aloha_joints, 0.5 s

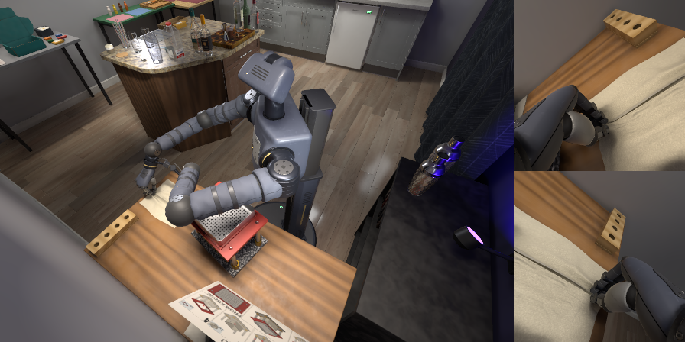R joints 58 27 -63 77 65 -56 -6, 632 -77 20, -2 3 -100, 69 72 1, 0, tips 15 40 125, 22 52 126, 4 49 126, -13 47 122, -28 49 109. L joints 89 12 -116 104 58 -94 146, 489 59 21, 4 -2 -100, -69 -73 -1, 0, tips 15 -36 125, 20 -50 125, 4 -49 125, -13 -47 122, -28 -90 109. Torso joints 640. Base. Camera 227 688 950, -10 -65 -75, -98 18 -2
[1.555, 0.217, -2.019, 1.816, 1.004, -1.644, 2.540, 0.00, 0.015, -0.036, 0.125, 0.020, -0.050, 0.125, 0.004, -0.049, 0.125, -0.013, -0.047, 0.122, -0.028, -0.090, 0.109, 1.006, 0.480, -1.095, 1.338, 1.139, -0.970, -0.097, 0.00, 0.015, 0.040, 0.125, 0.022, 0.052, 0.126, 0.004, 0.049, 0.126, -0.013, 0.047, 0.122, -0.028, 0.049, 0.109, 0.640, 0.000, 0.000, 0.000]

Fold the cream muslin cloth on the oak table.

[1.591, 0.230, -1.983, 1.844, 1.039, -1.677, 2.522, 0.00, 0.016, -0.050, 0.120, 0.020, -0.042, 0.122, 0.004, -0.047, 0.123, -0.013, -0.047, 0.122, -0.028, -0.090, 0.109, 1.036, 0.489, -1.080, 1.368, 1.150, -1.014, -0.077, 0.00, 0.016, 0.055, 0.120, 0.021, 0.044, 0.123, 0.004, 0.045, 0.124, -0.013, 0.048, 0.122, -0.028, 0.049, 0.109, 0.640, 0.000, 0.000, 0.000]
